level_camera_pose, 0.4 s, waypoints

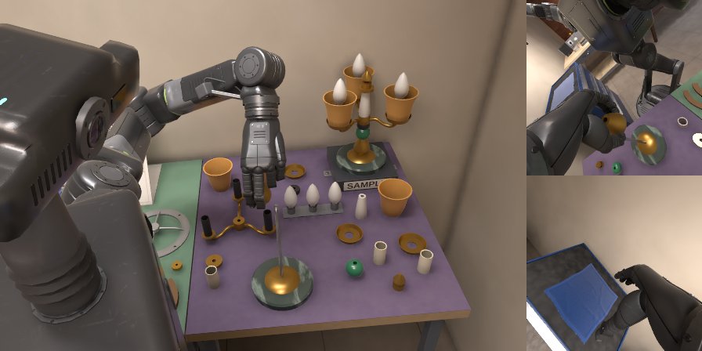R 307 301 -105, 0 100 0, 93 0 37, 96, tips 15 -12 123, 21 106 124, 4 106 125, -13 107 122, -28 104 102. L -52 524 607, 0 100 0, 5 0 100, 36, tips 16 -22 124, 23 -72 125, 6 -73 125, -10 -43 56, -22 -42 50. Base. Camera 811, -5 62 78, 100 8 0
R577575224500600500593500537096t500500500i500500500m500500500r500500500l500500500 L487631402500600500505500600036t500500500i500500500m500500500r500500500l500500500 B500500500

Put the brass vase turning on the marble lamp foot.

L495634404500600500498500600021t500488497i499504499m500507498l501502502
